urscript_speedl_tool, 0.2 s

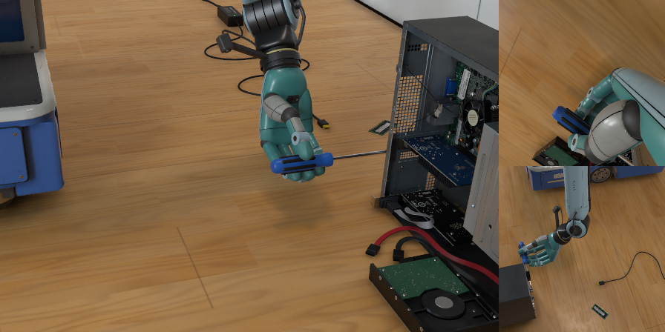R 89 482 915, 35 21 -91, -15 98 17, 18, tips 17 38 148, 25 75 149, 4 74 149, -15 72 145, -33 71 130. Camera 573, 1 47 88, 100 -3 0

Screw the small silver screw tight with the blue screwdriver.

speedl(in_tool([-0.011, 0.000, 0.004, 0.00, 0.00, 0.00]), a=5)
rq_move(248)
set_thumb([0.000, 0.000, 0.000])
set_index([0.000, 0.000, 0.000])
set_middle([0.000, 0.000, 0.000])
set_ring([0.000, 0.000, 0.000])
set_little([0.000, 0.000, 0.000])
